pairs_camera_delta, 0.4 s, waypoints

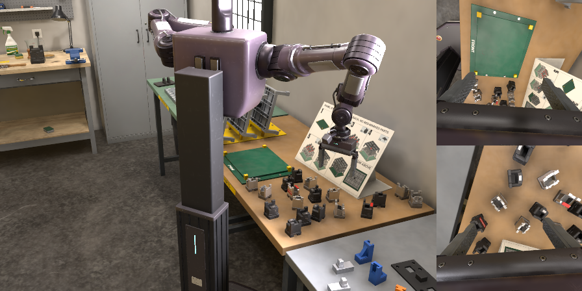R 428 83 1563, 1 91 40, -76 -25 59, 110. L 109 -234 1923, 28 89 35, 86 -40 33, 110. Base. Camera 906, -2 -91 -41

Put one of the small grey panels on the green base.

R: position x=+1 y=-1 z=+1 rotation rx=+0.1 ry=+0.5 rz=-0.3 | L: position x=-29 y=+34 z=+20 rotation rx=-6.4 ry=-29.0 rz=-10.4 | base forward=+0 left=+0 turn_left=+0.0
